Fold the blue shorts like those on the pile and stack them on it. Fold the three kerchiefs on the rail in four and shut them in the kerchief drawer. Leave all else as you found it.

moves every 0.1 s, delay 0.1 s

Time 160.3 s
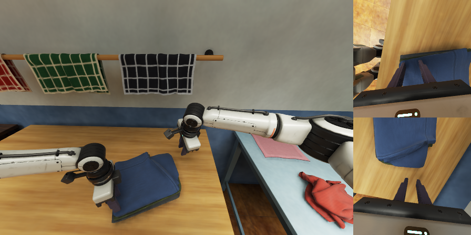C532 R506611352489594532470466589029e582543300 L441635305500600499459501591046e380541271 E500532

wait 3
L500501500
L500502500
L500503500
L500503500
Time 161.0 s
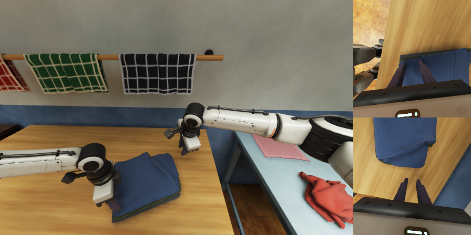C532 R506611352489594532470466589029e582543300 L441635305500600499459501591046e380541271 E500532

L500504500501501500500
L500505500
L500505500
L499504501
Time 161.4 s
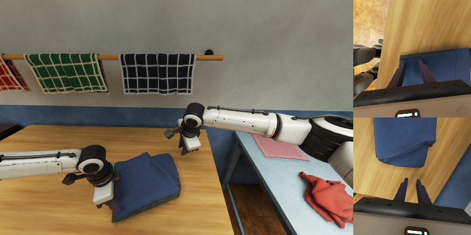C532 R506611352489594532470466589029e582543300 L441637305500600500459500591046e380542271 E500532

L499504501
L500504500
hold
L500500500
